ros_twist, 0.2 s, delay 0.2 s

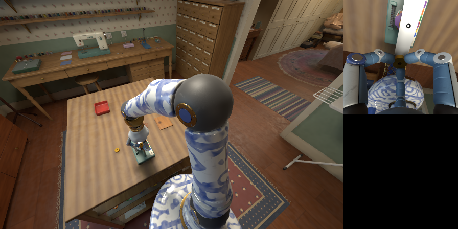R 392 174 137, 0 0 -100, -7 -100 0, 21, tips 0 -20 132, 16 7 132, -15 8 131. Base. Camera 18 129 719, 67 -19 -72, -28 -96 0

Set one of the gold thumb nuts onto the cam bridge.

twist: {linear: {x: -0.001, y: -0.001, z: -0.004}, angular: {x: -0.03, y: 0.01, z: -1.12}}
gripper: {position: 0.023}
thumb: {thumb_x: 0.000, thumb_y: -0.016, thumb_z: 0.005}
index: {index_x: 0.021, index_y: 0.015, index_z: 0.006}
middle: {middle_x: -0.020, middle_y: 0.016, middle_z: 0.007}
cmd_vel: {linear: {x: 0.000, y: 0.000}, angular: {z: 0.00}}
